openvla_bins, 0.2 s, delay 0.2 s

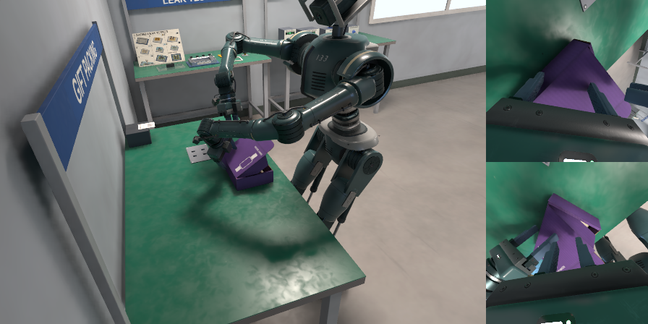R -34 -128 1298, 20 96 21, 54 -29 79, 33. L -57 -21 1266, 32 45 83, 40 -86 31, 85. Base. Camera 718, -6 -85 -53

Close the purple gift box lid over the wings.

148 124 114 119 108 97 0 128 128 128 128 128 128 195 128 128 128
